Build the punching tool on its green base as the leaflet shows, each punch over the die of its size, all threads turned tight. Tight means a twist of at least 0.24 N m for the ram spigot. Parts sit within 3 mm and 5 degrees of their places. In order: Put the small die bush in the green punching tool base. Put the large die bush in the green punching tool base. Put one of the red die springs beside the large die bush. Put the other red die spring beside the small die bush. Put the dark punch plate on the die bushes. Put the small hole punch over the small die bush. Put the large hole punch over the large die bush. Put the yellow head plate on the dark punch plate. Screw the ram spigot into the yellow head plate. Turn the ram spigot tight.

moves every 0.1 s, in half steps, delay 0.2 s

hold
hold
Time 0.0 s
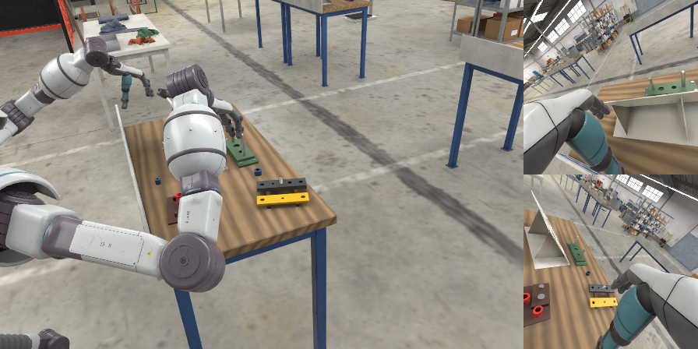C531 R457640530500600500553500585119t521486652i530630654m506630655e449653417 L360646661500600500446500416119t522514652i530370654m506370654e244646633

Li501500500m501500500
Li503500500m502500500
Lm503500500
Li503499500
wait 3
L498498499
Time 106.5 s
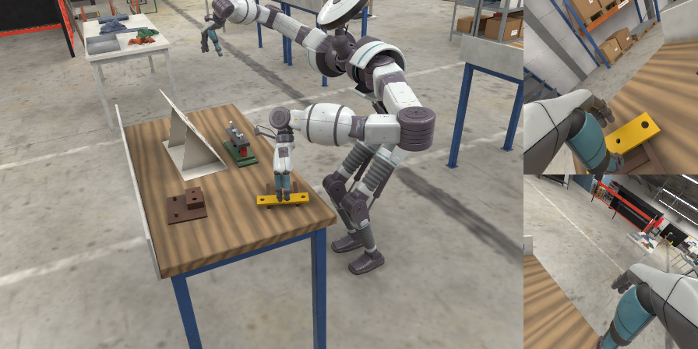C531 R426640794500600499436501577119t521486652i530630654m506630655e506618865 L501708565500600500500500600065t521484653i534399655m509399655e608651551

L500516500
L498530501
L498536501
L498530501
L500518500e500498500
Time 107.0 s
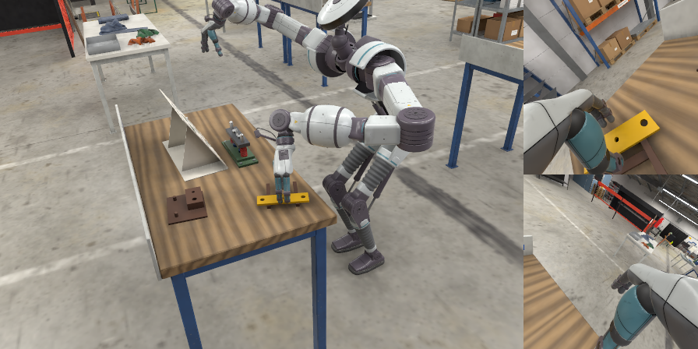C531 R426640794500600499436501577119t521486652i530630654m506630655e506618865 L501712565500600500500500600065t521484653i534399655m509399655e608652551

hold
hold
hold
Lt500497500i500502500m500502500
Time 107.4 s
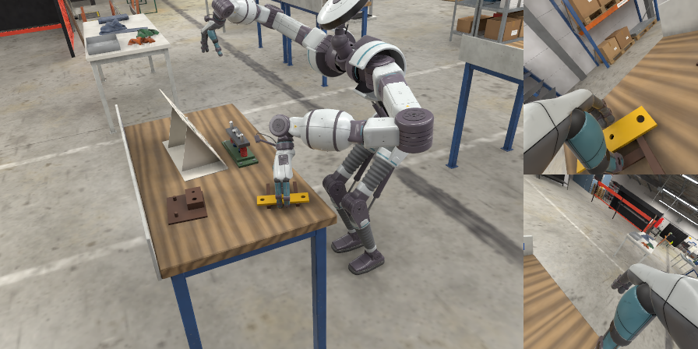C531 R426640794500600499436501577119t521486652i530630654m506630655e506617865 L501715565500600500500500600065t521484653i534399655m509399655e608652551

Lt500493500i500505500m500505500
Lm500505500
Li500505500m500505500
Lt500497500i500505500m500505500
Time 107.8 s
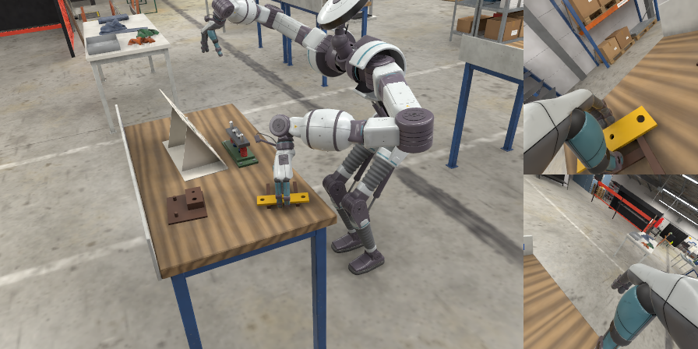C531 R426640794500600499436501577119t521486652i530630654m506630655e506617865 L501715565500600500500500600054t521478653i534404655m509404654e608652551

Lt500497500i500505500m500505500
Li500505500m500501500
Li499502500m500502500
Lt501488498i499506499m500506498
Lt501480496i499510498m499510497
L501498502t502478496i499511498m499511497
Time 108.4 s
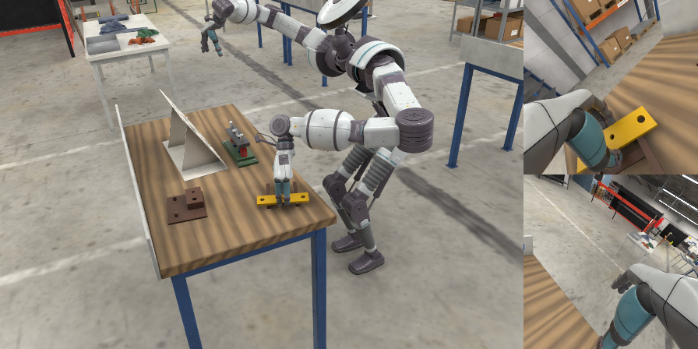C531 R426640794500600499436501577119t521486652i530630654m506630655e506617865 L501715565500600500500500600048t522476653i534408655m509408654e608652551

L499482502500502500500t502477496i499513498m499512497
L498462507500506500500
L489442528498514501500
L477436552498522501500t501485496i499510498m500510498
L466442572500526500500t500492498i500507499m500508499
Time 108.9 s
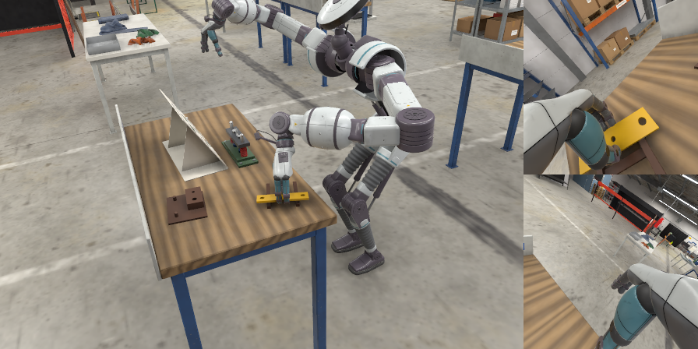C531 R426640794500600499436501577119t521486652i530630654m506630655e506617865 L501710566500600500503500600020t523458650i533418653m508417652e608651551

L462456581502526499500t498514505i501495502m501495503e451488503
L474476555502518499500t498514505i501496502m501495503e467488501
Lt498509504i501499502m501499503
Lt499498501m500503501
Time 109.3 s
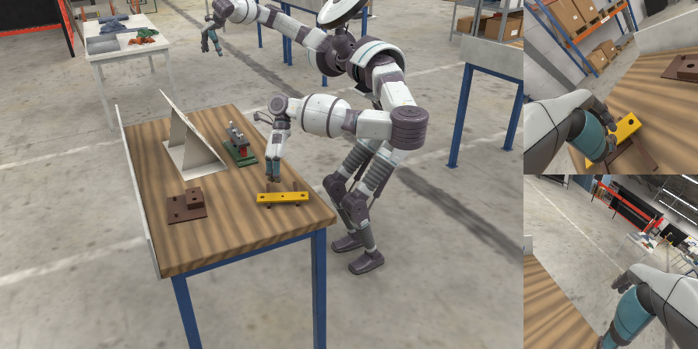C531 R426640794500600499436501577119t521486652i530630654m506630655e506617865 L494698582499600500521501598015t522457651i533421654m509421653e600648551

Lt500495500i500504500m500504500
Lt500495500i500505500m500505500
Lt500496500i500505500m500505500
Lt500497500i500505500m500505500
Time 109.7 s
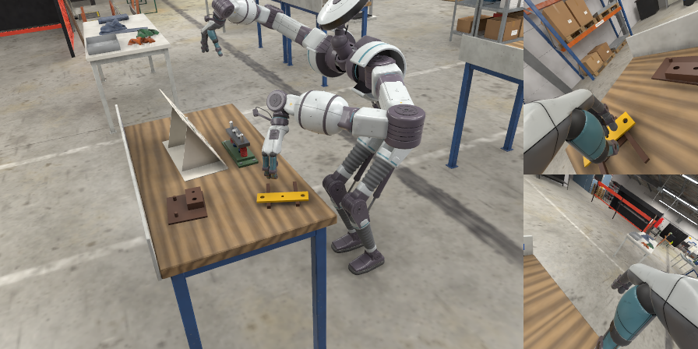C531 R426640794500600499436501577119t521486652i530630654m506630655e506618865 L494698582500600500522500597014t521458653i534424655m509423654e600648551

Lt500497500i500505500m500505500
Lt500496500i500505500m500505500
Li500505500m500505500
L501502498t500503500i500497500m500498500
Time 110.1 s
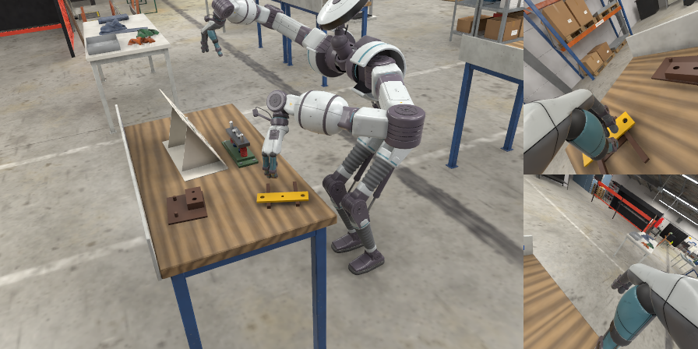C531 R426640794500600499436501577119t521486652i530630654m506630655e506618865 L494698582500600500522500597005t522455653i534430655m509429655e600648551

L506510486500494500500t500507500i500492500m500493500
L515520471500488500500t500511500i500488500m500489500
L526532453500484500500t500511500i500488500m500488500
L532538443500480500500t500512500i500488500m500488500
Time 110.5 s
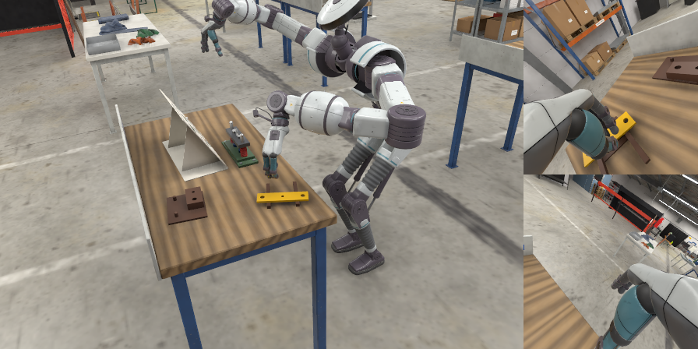C531 R426640794500600499436501577119t521486652i530630654m506630655e506618865 L495700580500600500519500598010t521457653i534427655m509427654e602649551

L528534451500482500500t500512500i500489500m500488500
L518524468500488500500t500512500i500489500m500489500
L508512485t500512500i500489500m500489500
L501502496498498499500t500511500i500489500m500489500
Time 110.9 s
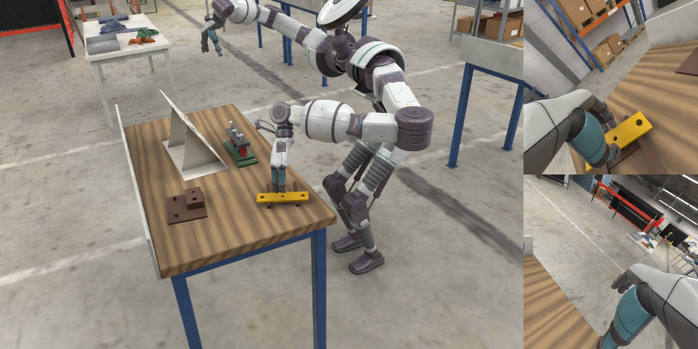C531 R426640794500600499436501577119t521486652i530630654m506630655e506618865 L500707569500600501507499600039t521472653i534412655m509412654e608651551

Lt500508500
L498500501500500500500
hold
hold
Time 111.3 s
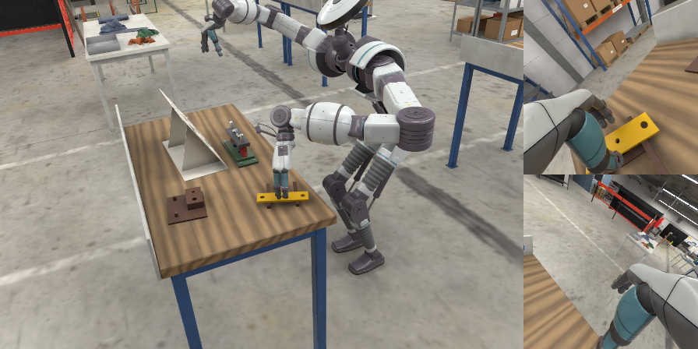C531 R426640794500600499436501577119t521486652i530630654m506630655e506618865 L501708568500600500505500600063t521484653i534400655m509400655e608651551

hold
hold
hold
L502516499
L502530501
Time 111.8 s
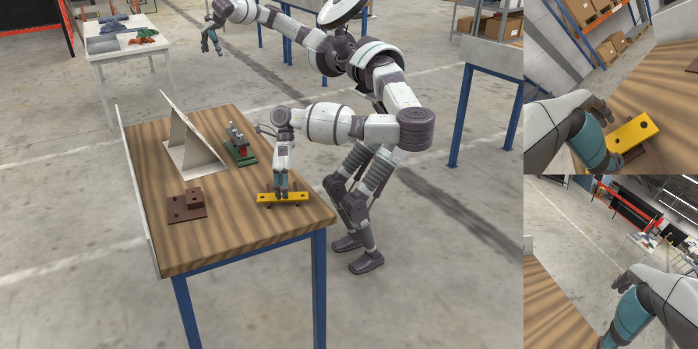C531 R426640794500600499436501577119t521486652i530630654m506630655e506618865 L501708568500600500505500600065t521485653i534400655m509399655e608651551

L502534499e500500500
L500530500e496502501
L500518500e500502500
hold
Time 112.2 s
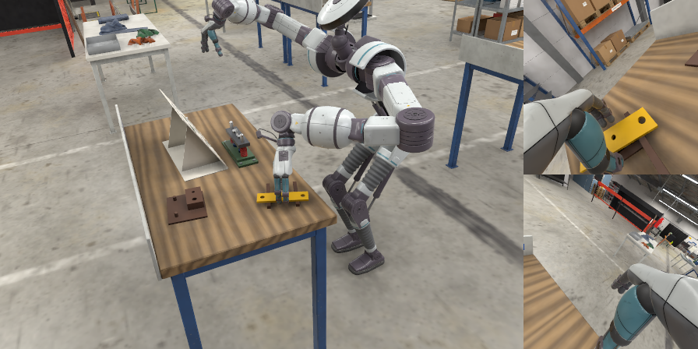C531 R426640794500600499436501577119t521486652i530630654m506630655e506618865 L501715568500600500505500600065t521485653i534400655m509399655e608652551

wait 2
Lt500497500i500502500m500502500
Lt500494500i500505500m500505500
Lt500494500i500505500
Lt500495500i500505500m500505500
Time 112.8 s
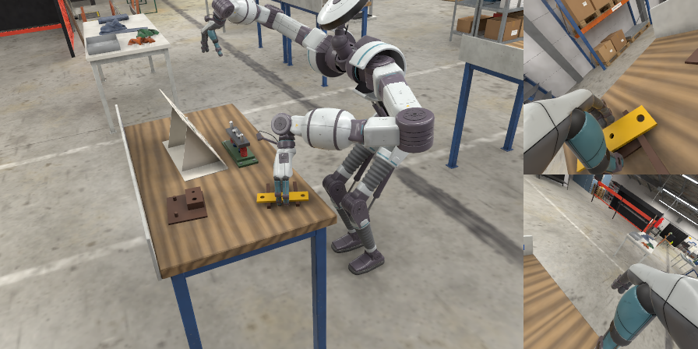C531 R426640794500600499436501577119t521486652i530630654m506630655e506618865 L501715568500600500505500600061t521482653i534402655m509401655e608652551

Lt500496500i500505500m500505500
Lt500497500i500505500m500505500
Lt500497500i499500500m500501500
Lt500501500i500501500m500501500
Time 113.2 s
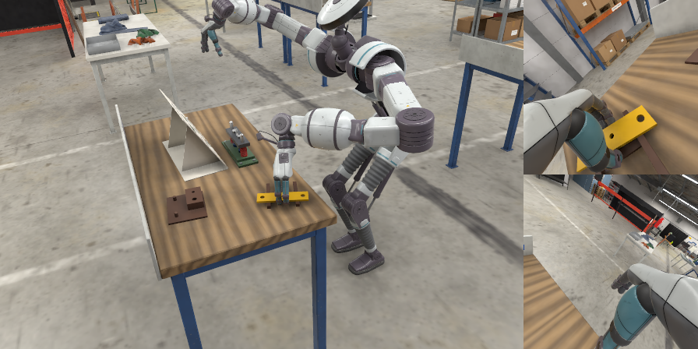C531 R426640794500600499436501577119t521486652i530630654m506630655e506618865 L501715568500600500505500600051t521477653i534406655m509406655e608652551

Lt500492499i499505499m500504499
Lt501483497i499510498m499509497
L500496500t502477495i499513497m499512496
L499482502500502500500i499512498
L496462507498504501500t502478495i499513498m500512497
L489442526498512501500
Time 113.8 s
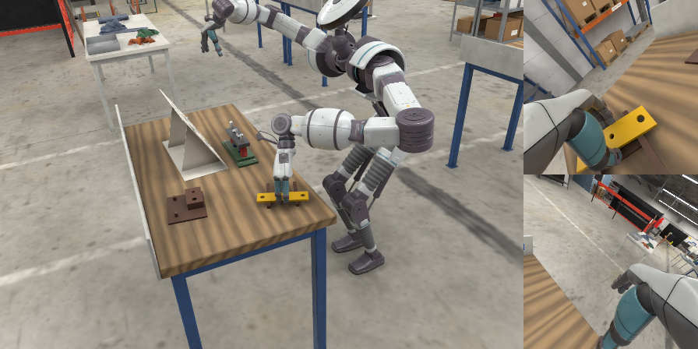C531 R426640794500600499436501577119t521486652i530630654m506630655e506618865 L501715568500600500505500600047t521475653i533408654m509408654e608652551

L478430550500520500500
L467434569500526500500
L462446581500528500500e452486501
L460458588500528500500e443486503
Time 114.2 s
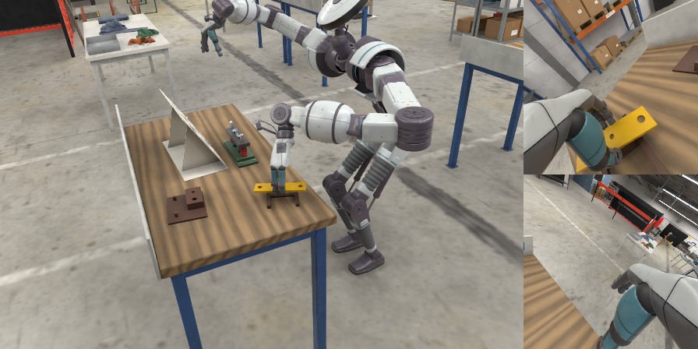C531 R426640794500600499436501577119t521486652i530630654m506630655e506618865 L497702578500600500519501598046t522475653i533408655m509408654e604649551

L458460588500526500500e437488505
L459462590502526499500e432490508
L459462590502528499500e430492511
L459460590500528500500e429486513
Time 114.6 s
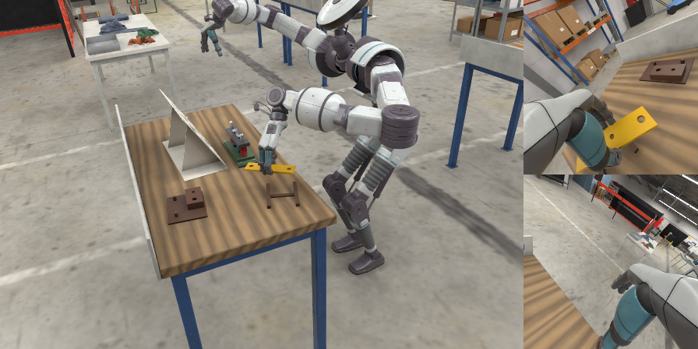C531 R426640794500600499436501577119t521486652i530630654m506630655e506618865 L489695595500600499536501593046t522475653i533409655m509408654e590647552

L459462590500526500500e428482516
L458462588502526499500e430484517
L458462588502528499500e427488522
L460462590502528501500e428486526
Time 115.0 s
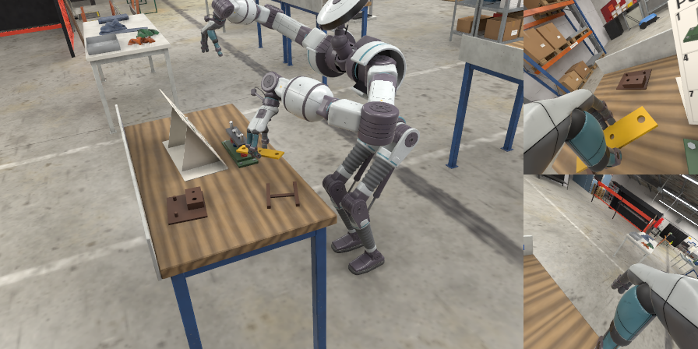C531 R426640794500600499436501577119t521486652i530630654m506630655e506617865 L479686617500600499556501583046t522475653i533409655m509408654e574644556

L459462590501528502500e429480528
L460462590500526500500e429476530
L460460590502526499500e430476534
L458460588502528501500e435482535
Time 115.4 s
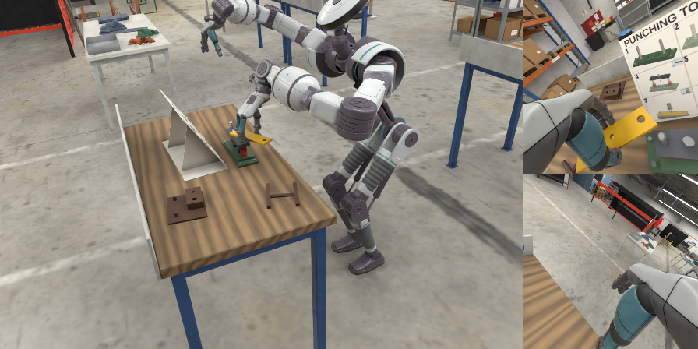C531 R426640794500600499436500577119t521486652i530630654m506630655e506618865 L471679636500600499572500569046t522475653i533409655m509408654e558640563

L459466590501528502500e432484540
L459478590501526502500e431488544
L460494588502526499500e437498542
L470526571502526499500e457514531
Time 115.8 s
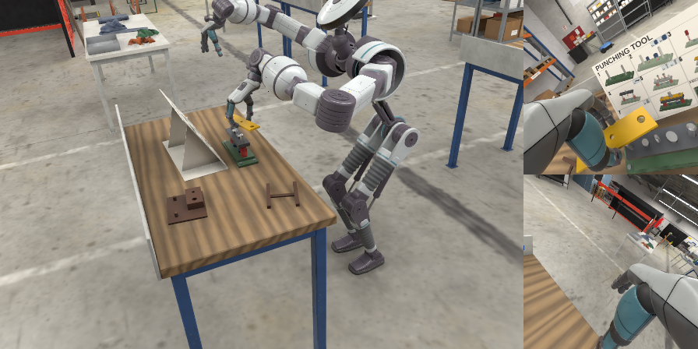C531 R426640794500600499436500577119t521486652i530630654m506630655e506618865 L462672656500600499585501553046t522475653i533409655m509408654e543636572

L478550548501522502500e477530515
L489554522501518502500e496534501
L498540507502512501500e507528494
L502520499e509512493
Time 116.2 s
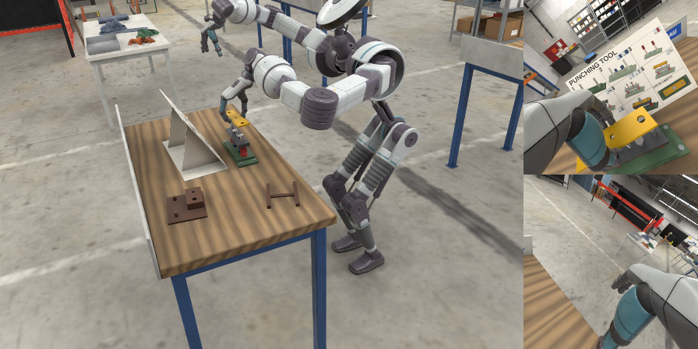C531 R426640794500600499436501577119t521486652i530630654m506630655e506618865 L457681668501600499593500538046t522475653i533409655m509408654e536641577

Le507504494
hold
hold
hold
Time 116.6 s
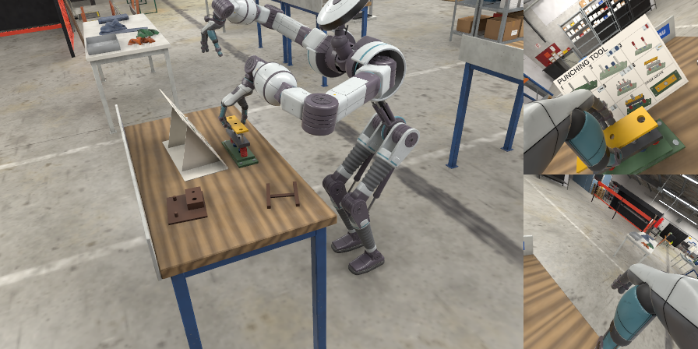C531 R426640794500600499436501577119t521486652i530630654m506630655e506618865 L457684668500600500593500536046t522475653i533409655m509408654e537643576

hold
hold
hold
Lt501477495
hold
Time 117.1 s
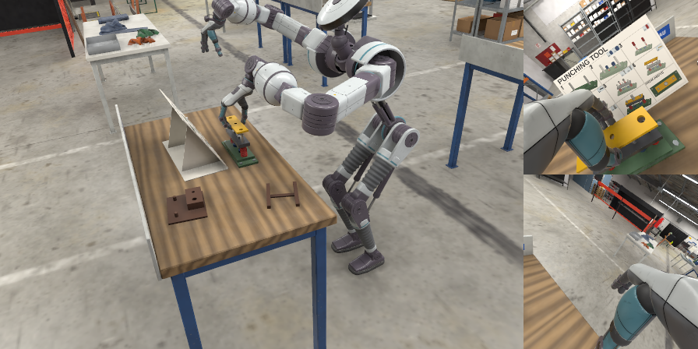C531 R426640794500600499436501577119t521486652i530630654m506630655e506618865 L457684668500600500593500536046t522475653i533409655m509408654e537643576

hold
L500500500
L500504500501502502500
L502506499
L502508499502500501500
L500508500502500499500
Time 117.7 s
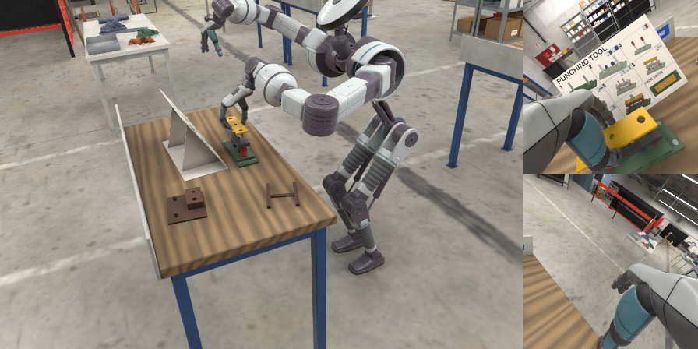C531 R426640794500600499436501577119t521486652i530630654m506630655e506618865 L457685668499600500594501535046t521475653i533409655m509408654e537644575

L500506500
L500506500
L500506500
hold
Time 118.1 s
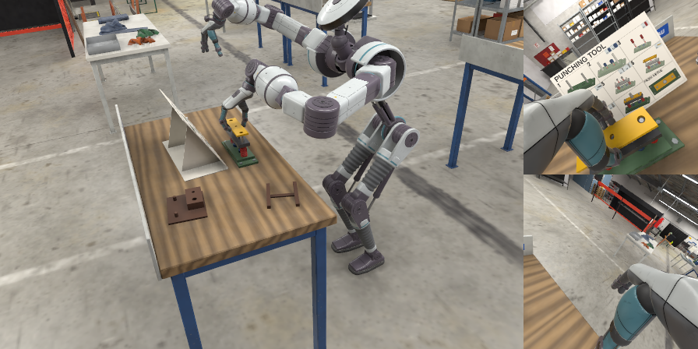C531 R426640794500600499436501577119t521486652i530630654m506630655e506618865 L457688667500600501594500535046t521475653i533409655m509408654e538646575

hold
L502498501
hold
hold
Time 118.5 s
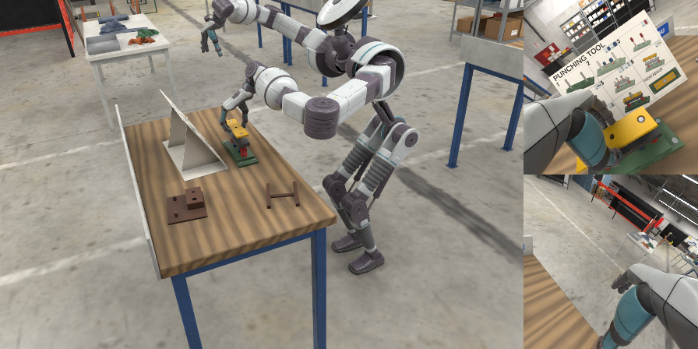C531 R426640794500600499436501577119t521486652i530630654m506630655e506618865 L457689668500600501594500535046t521475653i533409655m509408654e538646575

L500496500
L500498500
L500502500
L500506500
